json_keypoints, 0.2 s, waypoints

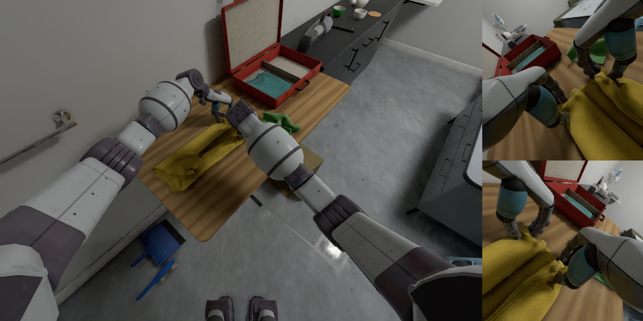R 739 -14 21, 3 7 -100, 90 -43 -1, 25, tips 21 35 153, 30 82 154, 6 79 155. L 833 85 22, -7 -3 -100, -53 85 1, 24, tips 21 -34 154, 30 -79 155, 5 -79 154. Base. Head 0 56. Camera 109 0 728, 56 0 -83, 0 -100 0
{"right": {"points": [735.7, -21.4, 141.1, 718.7, -3.9, 21.5, 758.9, -23.3, 21.3], "thumb": [21.0, 35.2, 152.9], "index": [30.0, 81.5, 154.5], "middle": [6.0, 79.0, 154.5]}, "left": {"points": [841.7, 88.3, 141.4, 821.6, 103.8, 22.0, 845.2, 66.4, 21.4], "thumb": [20.9, -34.5, 153.5], "index": [29.7, -79.2, 154.7], "middle": [5.4, -78.9, 154.4]}, "base": [0.0, 0.0, 0.000], "head": [0.001, 0.980]}

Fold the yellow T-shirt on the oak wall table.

{"right": {"points": [730.5, -22.3, 137.0, 717.7, -5.3, 17.4, 752.0, -21.9, 17.4], "thumb": [21.0, 38.2, 152.9], "index": [30.0, 76.6, 154.5], "middle": [6.0, 74.1, 154.5]}, "left": {"points": [839.5, 93.0, 135.4, 822.0, 104.0, 15.9, 840.8, 74.3, 15.6], "thumb": [21.4, -40.1, 153.5], "index": [29.7, -74.3, 154.7], "middle": [5.4, -74.0, 154.4]}, "base": [-0.1, 0.2, 0.000]}
